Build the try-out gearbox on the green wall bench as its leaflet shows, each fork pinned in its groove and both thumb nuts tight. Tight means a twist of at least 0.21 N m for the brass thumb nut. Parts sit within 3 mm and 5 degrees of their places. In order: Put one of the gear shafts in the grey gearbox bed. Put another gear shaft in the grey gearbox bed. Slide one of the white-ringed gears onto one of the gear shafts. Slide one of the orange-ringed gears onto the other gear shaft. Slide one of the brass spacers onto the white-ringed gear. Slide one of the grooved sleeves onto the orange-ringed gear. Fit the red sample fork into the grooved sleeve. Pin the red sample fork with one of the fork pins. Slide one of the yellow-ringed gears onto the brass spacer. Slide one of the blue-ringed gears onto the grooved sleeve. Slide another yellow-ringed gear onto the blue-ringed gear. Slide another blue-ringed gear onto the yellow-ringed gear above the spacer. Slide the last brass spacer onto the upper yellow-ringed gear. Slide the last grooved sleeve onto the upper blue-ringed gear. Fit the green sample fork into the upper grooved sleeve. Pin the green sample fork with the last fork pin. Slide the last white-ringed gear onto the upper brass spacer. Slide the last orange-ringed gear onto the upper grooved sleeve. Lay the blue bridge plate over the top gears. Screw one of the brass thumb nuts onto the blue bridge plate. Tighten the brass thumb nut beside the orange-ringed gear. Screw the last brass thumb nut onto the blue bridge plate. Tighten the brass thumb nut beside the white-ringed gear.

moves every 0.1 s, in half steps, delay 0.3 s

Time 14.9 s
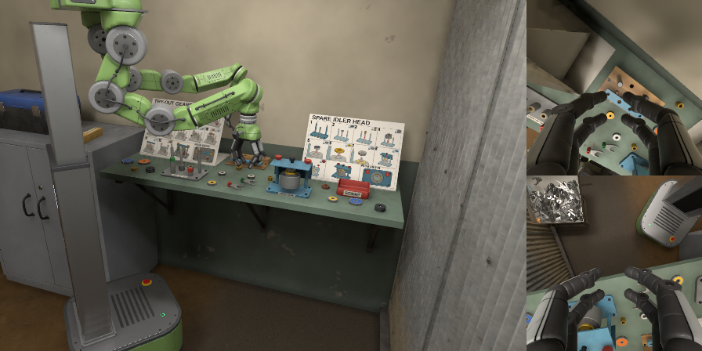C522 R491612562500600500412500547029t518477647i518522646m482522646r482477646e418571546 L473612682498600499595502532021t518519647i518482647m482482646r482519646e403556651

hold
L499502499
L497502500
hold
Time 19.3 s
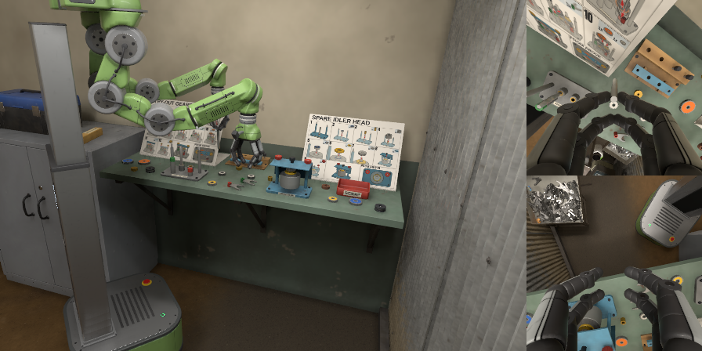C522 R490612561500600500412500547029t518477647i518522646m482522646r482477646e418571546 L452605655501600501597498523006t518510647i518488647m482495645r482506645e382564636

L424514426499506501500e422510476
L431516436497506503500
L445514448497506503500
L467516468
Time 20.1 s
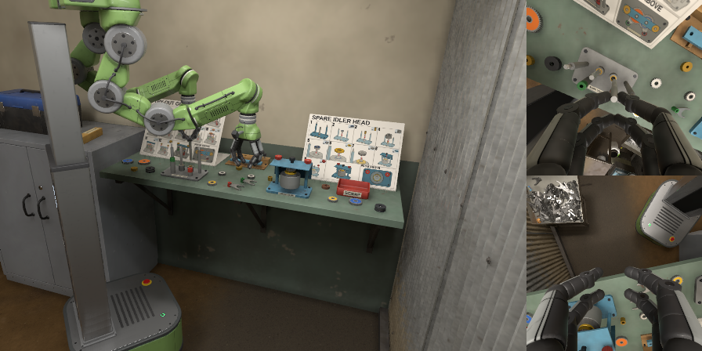C522 R490612562500600500412500547029t518477647i518522646m482522646r482477646e418571547 L426612630500600500599500515006t518510647i518488647m482495645r482506645e352571626

hold
hold
hold
hold
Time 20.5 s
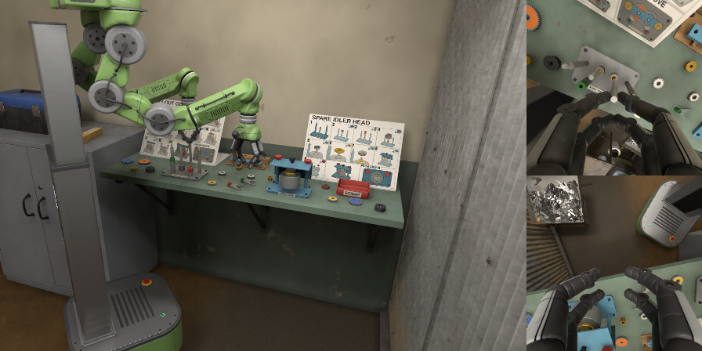C522 R490612562500600500412500547029t518477647i518522646m482522646r482477646e418571547 L426613630500600500599500515006t518510647i518488647m482495645r482506645e352571626

hold
hold
L499500501
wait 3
L499510499501500501500
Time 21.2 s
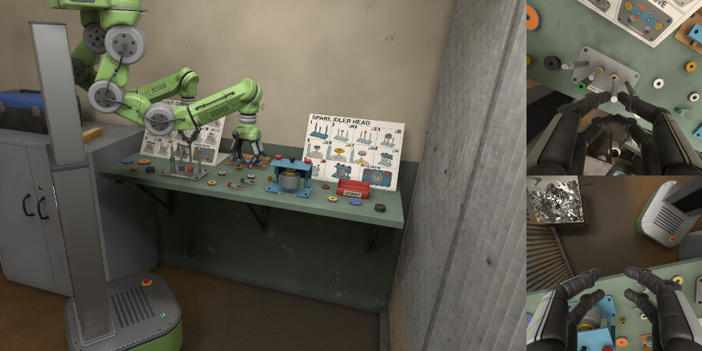C522 R490612562500600500412500547029t518477647i518522646m482522646r482477646e418571547 L426613630500600500599500515006t518510647i518488647m482495645r482506645e352571626

L500522500500500503500
L499524501
L497518500
L497514500
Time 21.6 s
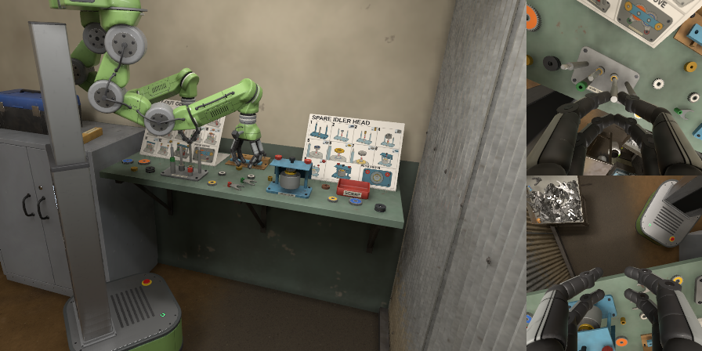C522 R490612562500600500412500547029t518477647i518522646m482522646r482477646e418571547 L426615630499600500599501515006t518510647i518488647m482495645r482506645e352572626

L497510500
L497506500
hold
hold
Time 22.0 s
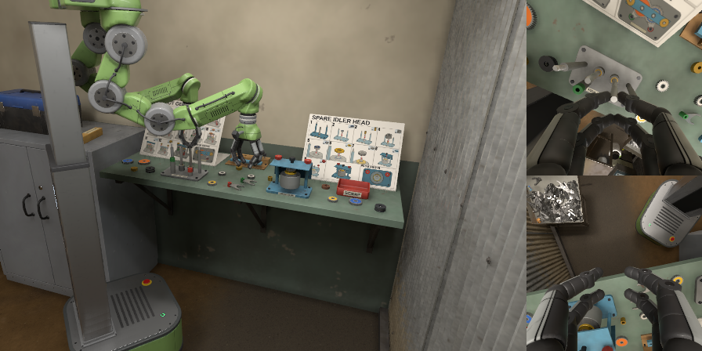C522 R491612562500600500412500547029t518477647i518522646m482522646r482477646e418571547 L426618630499600500599502515006t518510647i518488647m482495645r482506645e352574626

L499506499
L499516499
L497520500
L497518500
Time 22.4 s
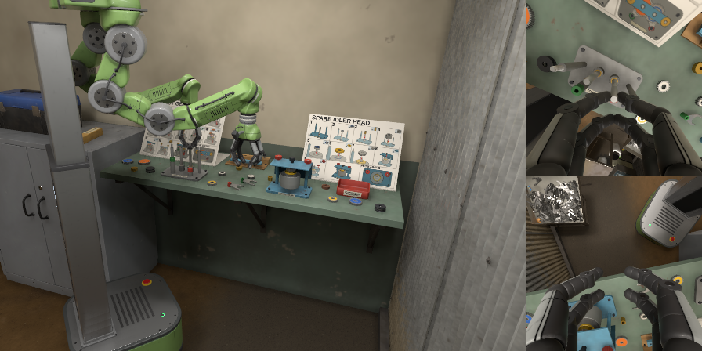C522 R490612562500600500412500547029t518477647i518522646m482522646r482477646e418571547 L426619630499600500599501515006t518510647i518488647m482495645r482506645e352574626

L497514500
L497510500500500500500t500491496i500514494m500511495r500489495
Lt500497499i500505499m500504499r500496499
Lt500501500i500499500m500499500r500501500
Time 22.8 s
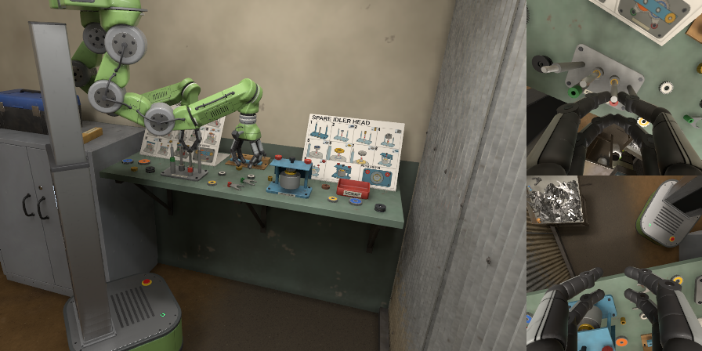C522 R490612562500600500412500547029t518477647i518522646m482522646r482477646e418571547 L426624630498600500599502515006t518510647i518488647m482495645r482506645e352576626

Lt500501500m500499500r500501500
Lt500502500i500498500m500498500r500502500
Lt500502500i500498500m500498500r500502500
Lt500505500i500495500m500493500r500507500
Lm500492500r500507500
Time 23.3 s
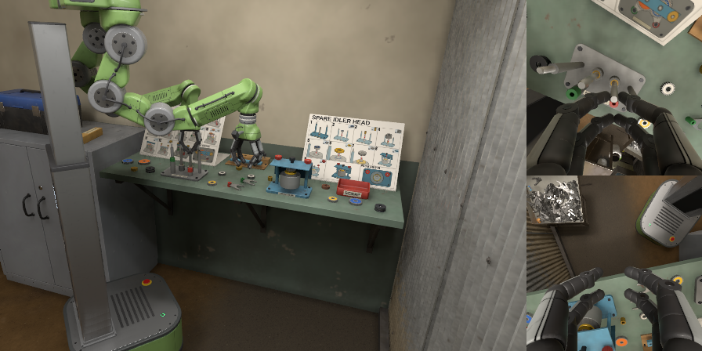C522 R490612561500600500412500547029t518477647i518522646m482522646r482477646e418571547 L426625630498600500599502515010t518512647i518486647m482493646r482508646e351577626

Lt500503500i500498500r500507501
Lm500495501
hold
hold
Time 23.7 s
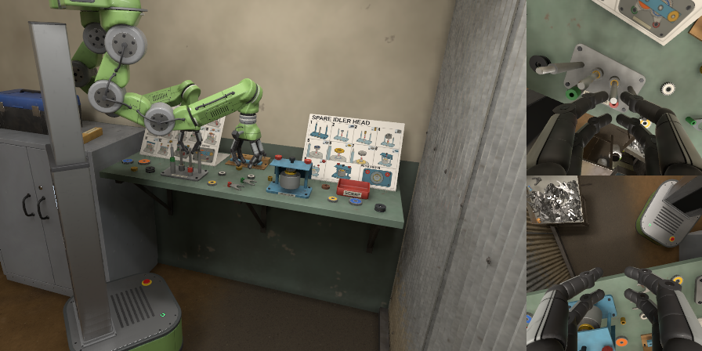C522 R490612562500600500412500547029t518477647i518522646m482522646r482477646e418571547 L426625630498600500599502515019t518517647i518482647m482487646r482513646e351577626

Lr500501500
L499492499
L499478499500500497500
L501462501501498496500t500504500i500496500m500495500r500505500
